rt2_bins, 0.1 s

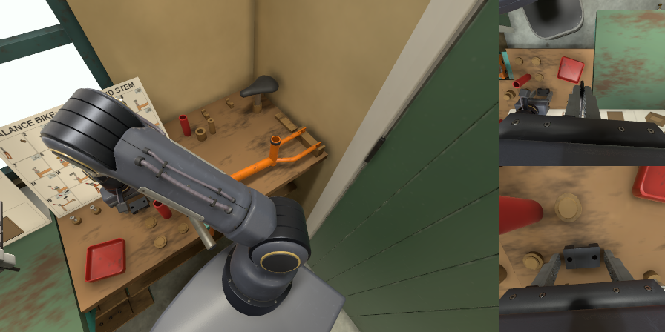R 499 -85 802, -1 0 -100, 33 94 0, 70. L 401 141 1081, 0 0 -100, 37 93 0, 5. Base. Camera 17 -55 1512, 34 -43 -83, -78 -62 0

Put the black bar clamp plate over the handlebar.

0 128 128 128 128 127 128 92 128 128 128 128 128 128 254 128 128 128
